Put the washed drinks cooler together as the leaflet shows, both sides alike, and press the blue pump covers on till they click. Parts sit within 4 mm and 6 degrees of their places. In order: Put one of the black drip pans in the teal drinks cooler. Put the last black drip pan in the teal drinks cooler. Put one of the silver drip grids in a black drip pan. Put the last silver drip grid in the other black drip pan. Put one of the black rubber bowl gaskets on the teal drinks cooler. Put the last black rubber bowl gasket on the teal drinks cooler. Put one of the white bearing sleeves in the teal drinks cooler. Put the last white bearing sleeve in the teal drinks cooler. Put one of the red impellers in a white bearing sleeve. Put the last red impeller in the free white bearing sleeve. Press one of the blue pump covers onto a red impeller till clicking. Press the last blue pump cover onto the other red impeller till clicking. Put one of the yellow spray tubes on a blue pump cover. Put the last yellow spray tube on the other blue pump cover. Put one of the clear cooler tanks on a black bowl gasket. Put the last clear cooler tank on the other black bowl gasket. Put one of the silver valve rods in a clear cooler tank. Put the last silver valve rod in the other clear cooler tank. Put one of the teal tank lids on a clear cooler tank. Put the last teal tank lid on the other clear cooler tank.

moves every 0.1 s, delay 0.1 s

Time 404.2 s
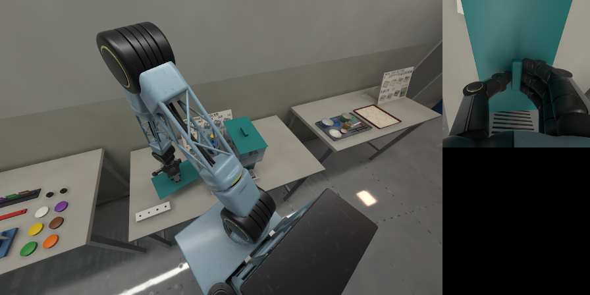C551 R425709365495600508440491580014t500481675i530518678m500518678r470518678e454532339

R504443503499477499500e555465486
R505444504499478499500e549469480
R504445502499478500500
R506445504499478500500
R508445505500478500500
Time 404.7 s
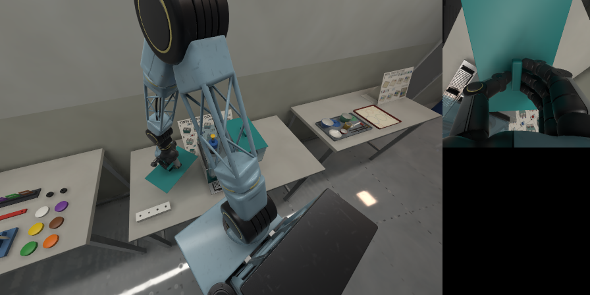C551 R428679367493600504413491548014t500481675i530518678m500518678r470518678e482513330

R509445504500478500500
R513446505499477499500
R522449510499477499500
R531453514499478499500
R542462516499480499500
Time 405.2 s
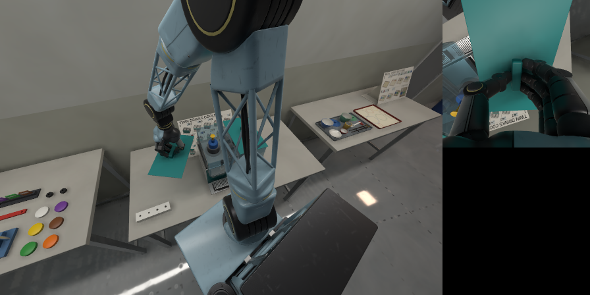C551 R436650370492600501401492507014t500481675i530518678m500518678r470518678e504504314

R550473520499482500500
R556482522499484500500
R558488523500486499500
R557497522500488499500
R555506521500489499500
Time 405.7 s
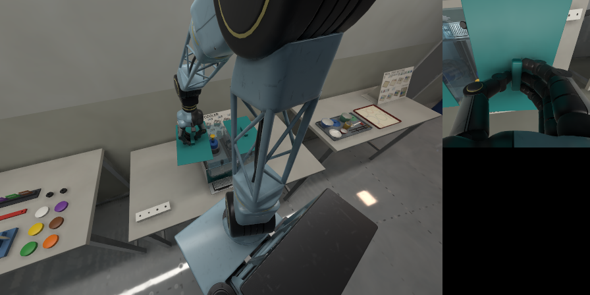C551 R464639381492600498403491476014t500481675i530518678m500518678r470518678e513500300

R542516516500492499500
R524522509500496499500
R510518504500498499500
hold
hold
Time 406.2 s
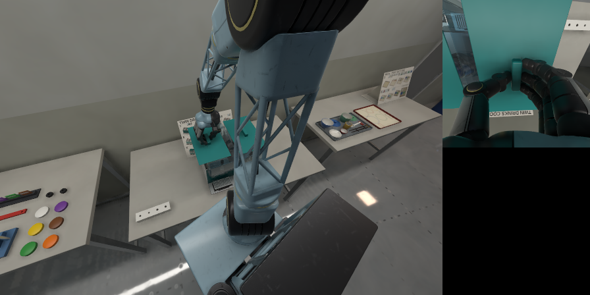C551 R480647387492600497406491466014t500481675i530518678m500518678r470518678e515501306

hold
hold
R500500500
hold
hold
hold
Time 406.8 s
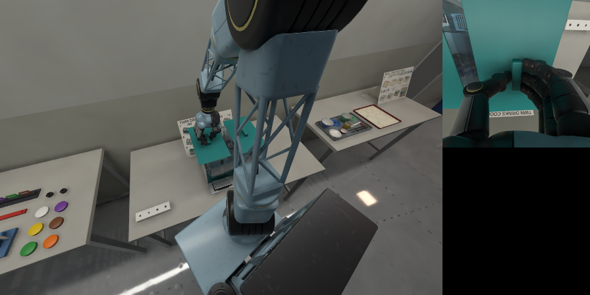C551 R480647387492600497406492466014t500481675i530518678m500518678r470518678e515501307

R502499501
R510500504
R518502507
R522502509
R521502508
R514504505
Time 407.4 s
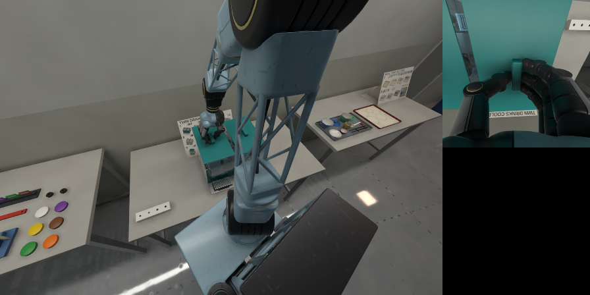C551 R486648389492600497406492466014t500481675i530518678m500518678r470518678e516501308

R506507503
R501508501
R500507500
hold
hold
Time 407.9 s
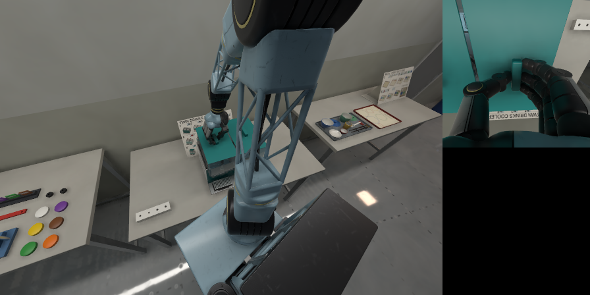C551 R490651391492600497406492467014t500481675i530518678m500518678r470518678e517502312

R500501500
hold
Rt500519491i500488496m500488496r500488496
Rt500507498i500496499m500496499r500496499
Rt500499500i500501500m500501500r500501500
R500502500
Rt500499500i500501500m500501500r500501500
Rt500499500
Rt500497500i500503500m500503500r500503500
Rt500492500i500507499m500507499r500507499
Rt500489501m500507500
Rt500488501m500504500
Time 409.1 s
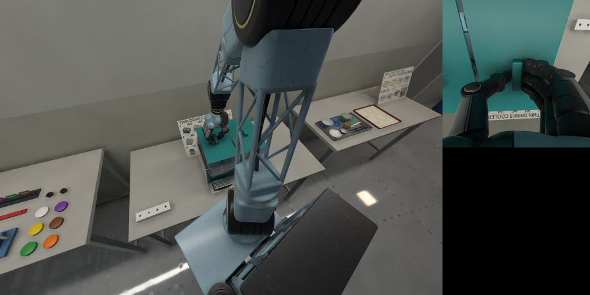C551 R490651391493600497406492466023t500477674i530524678m500524678r470524678e517502312

Rt500489502i500502500r500502500
Rt500491502
R500499500t500492502
R500489500
R500475500t500495502
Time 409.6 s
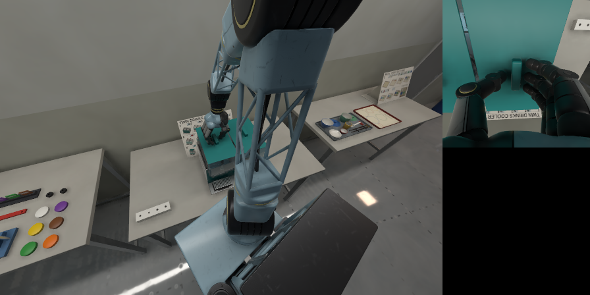C551 R490650391493600497406492466036t500467676i530527678m500526678r470527678e517502311

R500462499t500503500
R500456499t500506499
R500462500t500506499
R500473501
R500487501
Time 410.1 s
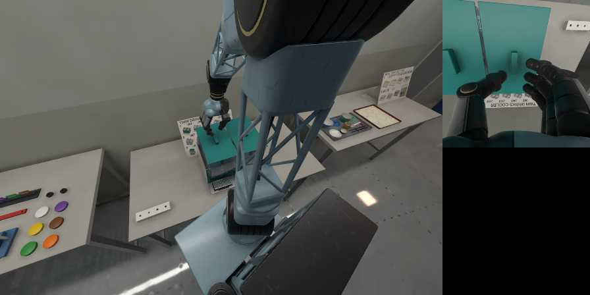C551 R490631391492600498406492466034t500470676i530527678m500526678r470527678e517500298

R500496501
hold
R500500500
hold
hold
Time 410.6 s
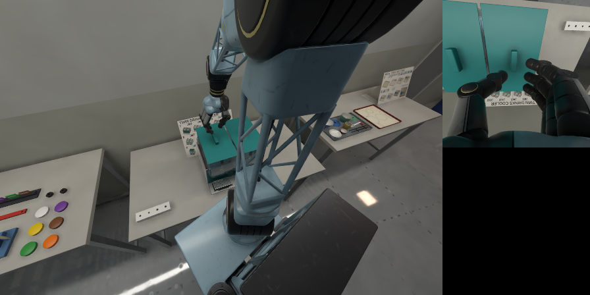C551 R490629391492600497406492466033t500471676i530527678m500526678r470527678e517500296

hold
hold
hold
hold
hold
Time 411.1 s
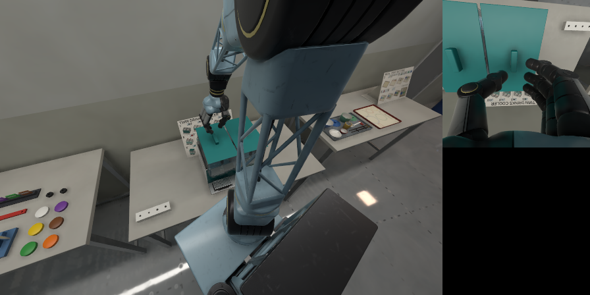C551 R490629391492600497406492466033t500471676i530527678m500526678r470527678e517500296

done
